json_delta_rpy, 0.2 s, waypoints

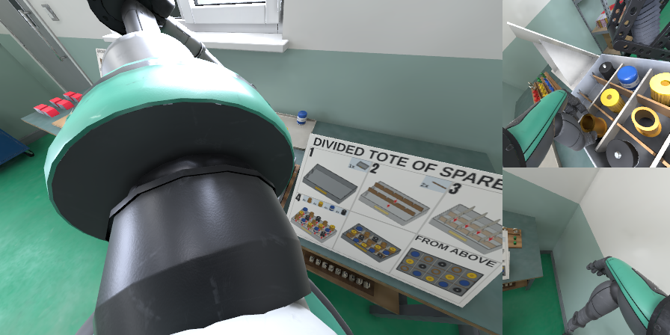R 418 -309 527, 0 0 -100, 100 0 0, 96, tips 15 -12 123, 21 106 124, 4 106 125, -13 107 122, -28 104 102. L 226 481 70, 0 0 -100, -38 93 0, 19, tips 15 -21 125, 16 -66 126, 7 -45 63, -10 -44 55, -22 -42 50. Base. Head 71 48. Camera 63 75 531, 15 63 -76, 94 -33 -8

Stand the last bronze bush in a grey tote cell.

{"right": {"position": {"x": -0.4, "y": -0.8, "z": -0.1}, "thumb": {"thumb_x": -0.1, "thumb_y": 0.0, "thumb_z": 0.0}}, "left": {"position": {"x": -1.2, "y": -0.5, "z": -8.3}, "rotation": {"roll": 0.2, "pitch": -0.1, "yaw": 0.0}, "grip": 0.04, "thumb": {"thumb_x": 1.0, "thumb_y": -12.4, "thumb_z": -2.2}, "index": {"index_x": 1.4, "index_y": 12.2, "index_z": -3.2}, "ring": {"ring_x": -0.1, "ring_y": -0.2, "ring_z": -0.1}, "little": {"little_x": 0.3, "little_y": 0.0, "little_z": -0.1}}}
